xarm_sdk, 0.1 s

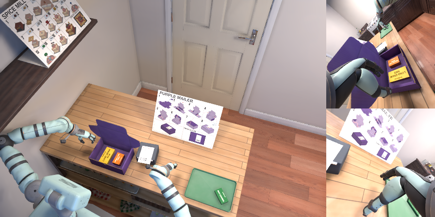R 509 -225 1006, 3 10 -99, 95 -32 -1, 81, tips 13 -9 104, 18 87 105, 4 88 105. L 438 265 1078, 0 0 -100, -53 85 0, 40, tips 12 -13 104, 18 -65 105, 4 -66 105. Base. Camera -77 -545 2446, 54 30 -79, 46 -89 -3
right.set_servo_cartesian([508.6, -225.5, 1005.8, -179.6, -6.2, 71.4])
right.set_gripper_position(850)
right.move_thumb(12.9, -8.8, 103.8)
right.move_index(17.7, 86.5, 105.1)
right.move_middle(3.7, 87.5, 105.4)
left.set_servo_cartesian([438.4, 264.7, 1078.3, -180.0, -0.1, -148.2])
left.set_gripper_position(421)
left.move_thumb(12.3, -13.1, 104.5)
left.move_index(18.2, -65.4, 105.4)
left.move_middle(3.6, -65.8, 105.1)
base.move(0.0, 0.0, 0.0)

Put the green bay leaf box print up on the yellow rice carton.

right.set_servo_cartesian([514.5, -281.7, 1001.3, -179.7, -4.6, 66.9])
right.move_thumb(13.0, -8.2, 103.6)
right.move_index(17.7, 87.6, 105.1)
right.move_middle(3.7, 87.2, 105.3)
left.set_servo_cartesian([438.3, 264.4, 1078.3, -180.1, 0.0, -148.2])
left.set_gripper_position(423)
left.move_thumb(12.4, -13.0, 104.5)
left.move_index(18.6, -65.4, 104.9)
left.move_middle(3.6, -65.9, 105.0)
base.move(0.0, 0.1, 0.0)
